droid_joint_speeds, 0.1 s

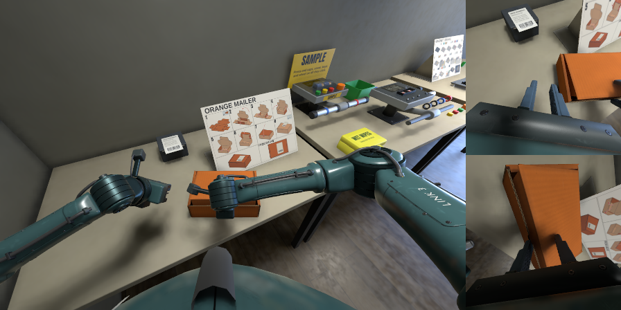R joints 69 16 -101 103 35 -83 10, 455 -9 100, 52 -3 -85, 85 -5 53, 44. L joints 29 49 -49 122 24 -69 40, 479 187 150, 65 -13 -74, -30 -95 -10, 26. Torso joints 457. Base. Head -4 43. Camera 112 -6 611, 73 -5 -68, -7 -100 0

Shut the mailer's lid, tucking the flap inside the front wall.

[0.00, 0.05, 0.34, -0.31, 1.03, 0.20, -0.61, 0.46, 0.00, 0.00, 0.00, 0.00, 0.00, -0.01, 0.00, 0.77, -0.001, 0.000, 0.000, 0.00, 0.00, 0.00]
